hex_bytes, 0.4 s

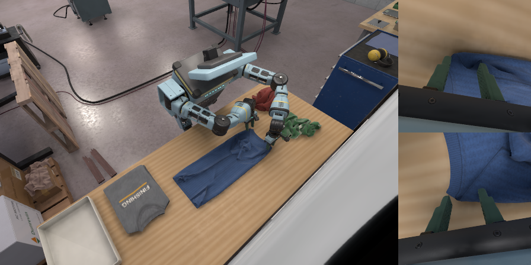R 336 1167 921, 16 97 -20, -78 0 -63, 44. L 450 1171 758, 5 100 -6, -77 0 -63, 44. Base. Camera 1207, -2 80 60, 100 3 0

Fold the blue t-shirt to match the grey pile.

80180783780080080098E7F981E8388008008009A0800800800
